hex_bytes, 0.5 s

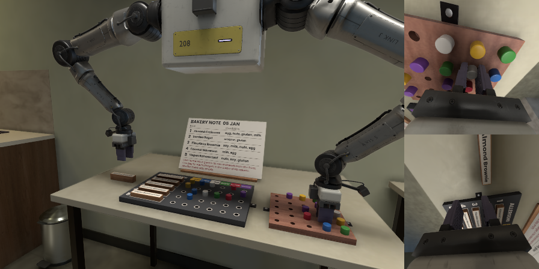R -329 255 903, 0 100 0, 32 0 95, 39. L 389 355 617, 0 100 0, -32 0 -95, 19. Camera 372, 0 16 99, 100 -2 0

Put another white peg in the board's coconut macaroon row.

80080080080080080094877A7FE673800800800E63
